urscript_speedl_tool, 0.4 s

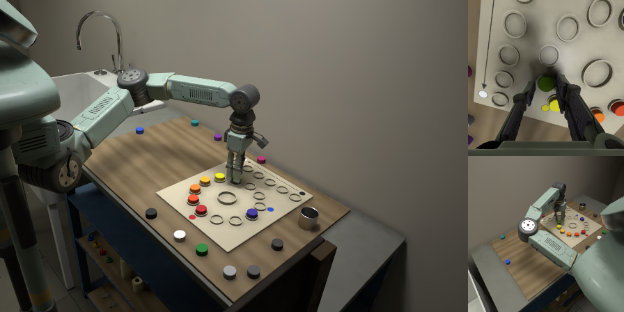R 64 627 961, 0 100 -1, -43 -1 -90, 38. Base. Camera 678, 5 51 86, 100 -9 0

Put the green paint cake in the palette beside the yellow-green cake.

speedl(in_tool([0.031, 0.172, -0.049, 0.00, 0.00, 0.08]), a=5)
rq_move(165)
set_base([0.000, 0.000, 0.000])
